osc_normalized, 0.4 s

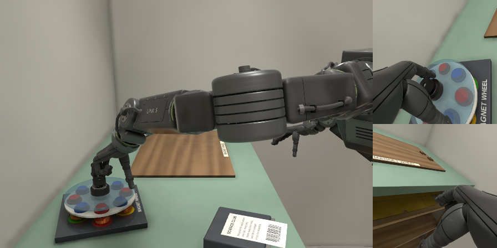R 431 -147 13, 20 29 -93, 98 -5 20, 81, tips 13 -10 103, 18 89 104, 3 90 105, -11 90 102, -24 88 86. L 449 545 91, 0 0 -100, -93 -37 0, 81, tips 13 11 103, 20 -87 105, 4 -95 104, -8 -34 56, -18 -33 50. Base. Camera -197 848 430, 74 -61 -27, -64 -77 -1

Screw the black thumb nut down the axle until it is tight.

[-0.002, 0.001, 0.001, 0.000, 0.000, 0.000, -1.00, 0.000, 0.000, 0.000, 0.000, 0.000, 0.000, 0.000, 0.000, 0.000, 0.000, 0.000, 0.000, 0.000, 0.000, 0.000, 0.060, 0.109, 0.000, 0.000, 0.000, 0.000, -1.00, 0.000, 0.000, 0.000, -0.004, -0.025, -0.008, 0.005, 0.010, 0.005, 0.000, 0.000, 0.000, 0.000, 0.000, 0.000, 0.000, 0.000, 0.000]
